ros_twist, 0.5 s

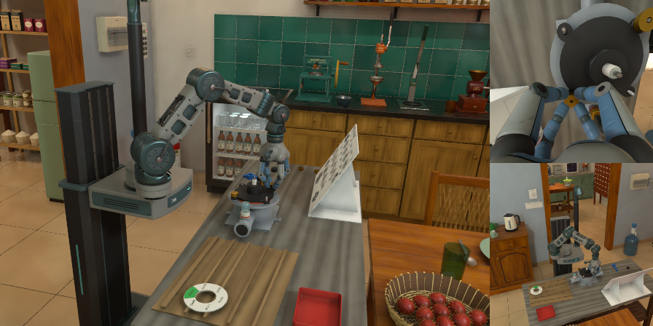R 464 197 120, 0 0 -100, -71 71 -1, 21, tips 0 -20 156, 20 0 156, 0 20 156, -19 0 156. Base. Camera 816 -1187 705, -30 89 -34, 94 33 3

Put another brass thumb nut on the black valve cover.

twist: {linear: {x: 0.002, y: 0.000, z: 0.002}, angular: {x: 0.01, y: -0.01, z: -2.25}}
gripper: {position: 0.005}
thumb: {thumb_x: 0.000, thumb_y: 0.000, thumb_z: 0.000}
index: {index_x: 0.000, index_y: 0.000, index_z: 0.000}
middle: {middle_x: 0.001, middle_y: 0.002, middle_z: 0.001}
ring: {ring_x: 0.000, ring_y: 0.000, ring_z: 0.000}
cmd_vel: {linear: {x: 0.000, y: 0.000}, angular: {z: 0.000}}
